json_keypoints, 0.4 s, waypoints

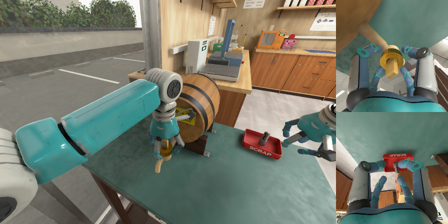R 447 -384 154, 33 -7 -94, 92 26 30, 40, tips 0 -27 123, 27 0 123, 0 27 123, -27 0 123. L 434 21 128, -1 -1 -100, -37 -93 1, 57, tips 0 35 123, 36 0 124, 0 -35 123, -35 0 123. Base. Head 2 34. Camera 162 2 450, 83 3 -56, 3 -100 0
{"right": {"points": [407.5, -375.8, 266.8, 419.4, -391.9, 144.8, 474.4, -376.2, 162.8], "thumb": [0.0, -26.9, 123.5], "index": [26.6, 0.0, 123.2], "middle": [0.0, 26.6, 123.4], "ring": [-26.8, 0.0, 123.2]}, "left": {"points": [434.7, 21.7, 247.8, 419.2, -14.8, 128.1, 448.0, 56.7, 127.4], "thumb": [0.0, 35.4, 123.4], "index": [35.9, 0.0, 123.5], "middle": [0.0, -35.1, 122.7], "ring": [-35.0, 0.0, 122.7]}, "base": [0.0, 0.0, 0.000], "head": [0.033, 0.592]}

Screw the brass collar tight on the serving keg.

{"right": {"points": [407.6, -375.8, 266.9, 419.5, -391.9, 144.8, 474.4, -376.2, 162.8], "index": [26.9, 0.0, 123.1], "middle": [0.0, 26.8, 123.4], "ring": [-26.9, 0.0, 123.1]}, "left": {"points": [435.4, 20.8, 248.5, 421.7, -12.3, 128.8, 447.6, 52.1, 128.1], "thumb": [0.0, 27.9, 123.4], "index": [28.4, 0.0, 123.5], "middle": [0.0, -29.1, 123.7], "ring": [-29.0, 0.0, 123.7]}, "base": [0.1, 0.0, 0.000], "head": [0.034, 0.591]}
